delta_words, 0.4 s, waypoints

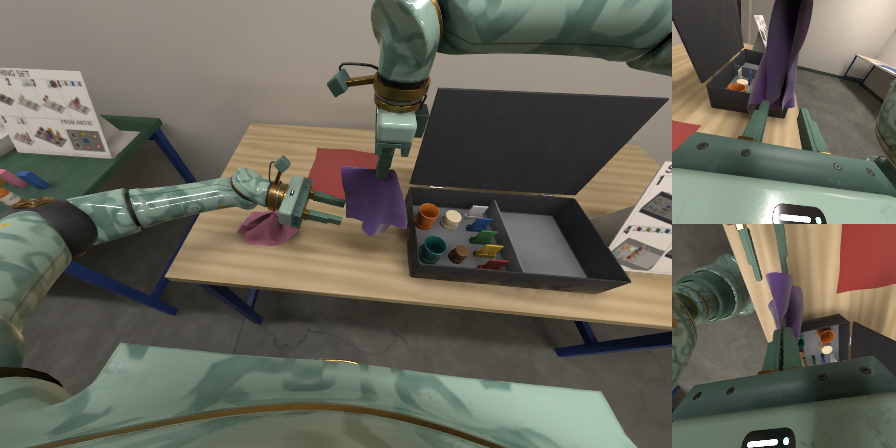R 84 276 312, 0 100 0, 11 0 99, 2. L 5 400 315, 97 18 -16, -16 -1 -99, 40. Base. Head 5 55. Camera 605, 0 82 57, 100 0 0

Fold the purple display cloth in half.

R right 0 tipaway 0 open 3 L right 25 down 5 near 5 tipaway 0 B500500500 E500500
